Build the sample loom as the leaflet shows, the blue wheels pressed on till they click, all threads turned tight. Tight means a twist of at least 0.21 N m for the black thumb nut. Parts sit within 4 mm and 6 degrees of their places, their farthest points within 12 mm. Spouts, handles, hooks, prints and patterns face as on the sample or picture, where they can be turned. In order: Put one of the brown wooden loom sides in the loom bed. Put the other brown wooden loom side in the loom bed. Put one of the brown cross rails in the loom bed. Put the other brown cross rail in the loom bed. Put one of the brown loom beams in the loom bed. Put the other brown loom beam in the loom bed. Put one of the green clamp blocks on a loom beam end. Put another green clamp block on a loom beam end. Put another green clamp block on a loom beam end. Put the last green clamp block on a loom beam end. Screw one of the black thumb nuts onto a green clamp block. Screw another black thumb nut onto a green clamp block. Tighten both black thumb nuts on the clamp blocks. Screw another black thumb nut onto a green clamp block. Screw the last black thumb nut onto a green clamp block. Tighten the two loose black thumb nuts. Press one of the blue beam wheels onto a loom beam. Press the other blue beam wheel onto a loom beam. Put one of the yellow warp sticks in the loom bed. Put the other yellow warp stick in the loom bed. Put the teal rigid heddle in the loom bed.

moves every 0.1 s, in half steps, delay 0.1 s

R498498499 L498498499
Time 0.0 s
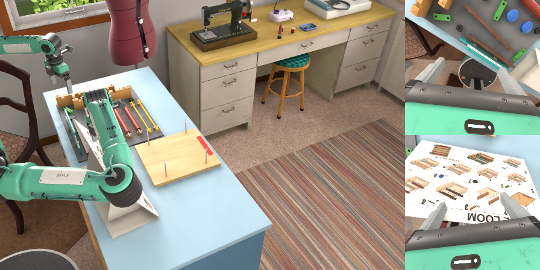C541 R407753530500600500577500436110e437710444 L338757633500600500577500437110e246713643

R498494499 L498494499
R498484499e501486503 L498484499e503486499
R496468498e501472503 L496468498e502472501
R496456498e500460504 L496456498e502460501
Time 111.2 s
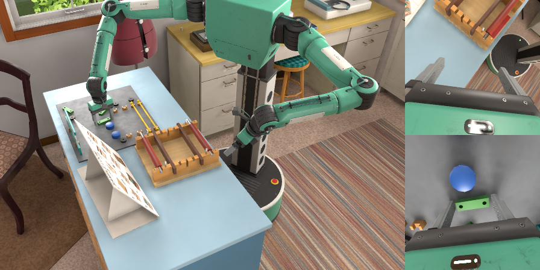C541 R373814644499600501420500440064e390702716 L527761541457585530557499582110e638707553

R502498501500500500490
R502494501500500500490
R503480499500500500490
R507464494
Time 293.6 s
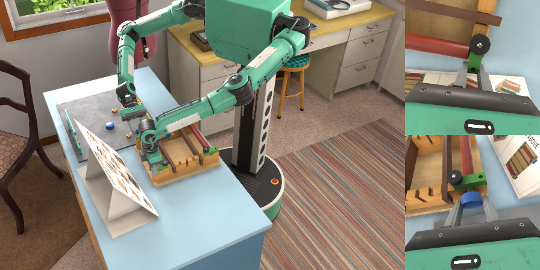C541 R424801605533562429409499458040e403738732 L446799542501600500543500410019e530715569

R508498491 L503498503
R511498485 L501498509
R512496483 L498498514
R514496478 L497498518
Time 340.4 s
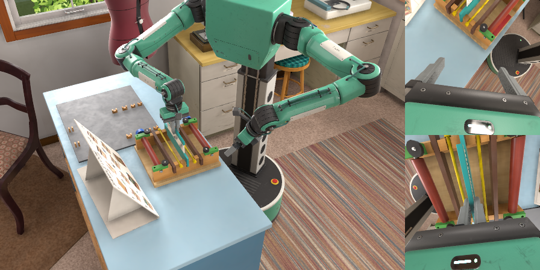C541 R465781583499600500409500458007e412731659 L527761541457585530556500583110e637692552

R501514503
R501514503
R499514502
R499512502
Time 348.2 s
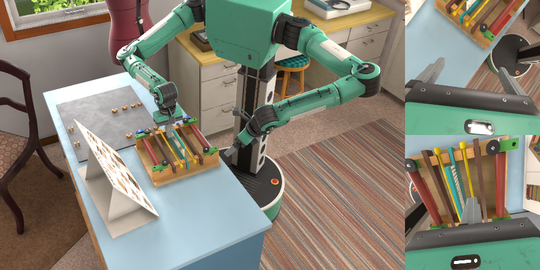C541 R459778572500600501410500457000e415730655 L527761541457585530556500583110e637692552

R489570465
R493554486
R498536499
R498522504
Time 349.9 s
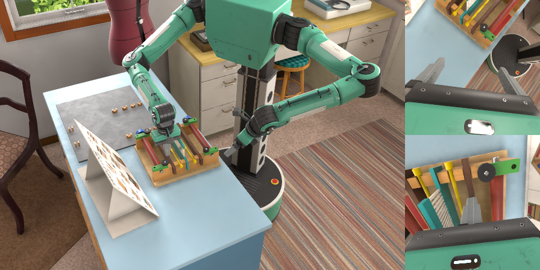C541 R457792564499600500410500457000e421734650 L527761541457585530556500583110e637692552

R486432553
R477446573e453480549
R473458589e449482563
R471462594
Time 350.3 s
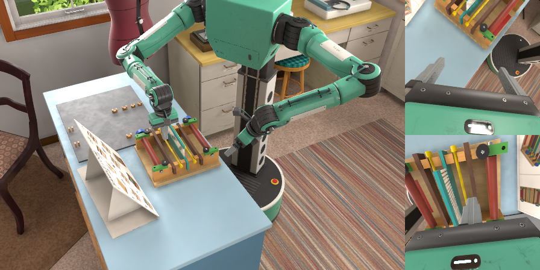C541 R454777574499600500410499457000e413729657 L527761541457585530556500583110e637692552

R472462595503500499540
R473462593503500499540
R473462593500500500540
R472462595500500500540
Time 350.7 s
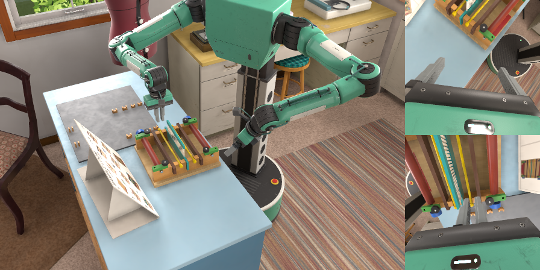C541 R448768593500600500410500457021e403726673 L527761541457585530556500583110e637692552

R473464593503500499540
R476468581503500499540
R480472567501500498530
R486480548
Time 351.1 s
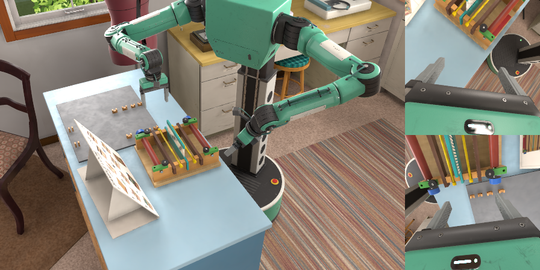C541 R443761612500600500409500458100e396722690 L527761541457585530556500583110e637692552

R492488529502500501500
R498494514
hold
hold
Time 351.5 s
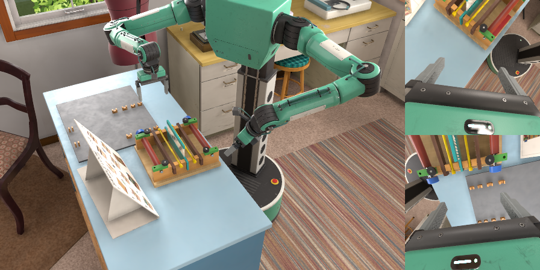C541 R440758619500600500409500458110e394720697 L527761541457585530556500583110e636692552

hold
hold
hold
hold
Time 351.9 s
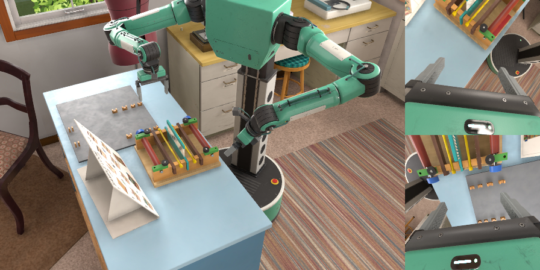C541 R440758619500600501409500458110e394720697 L527761541457585530556500583110e636692552

hold
hold
hold
hold
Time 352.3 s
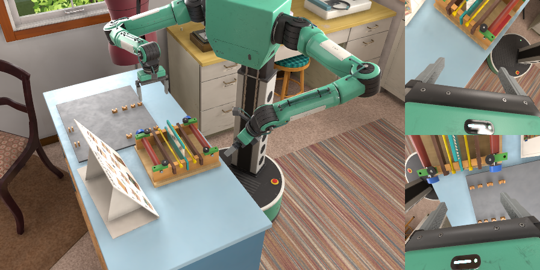C541 R440758619500600501409500458110e394720697 L527761541457585530556500583110e636692552

done
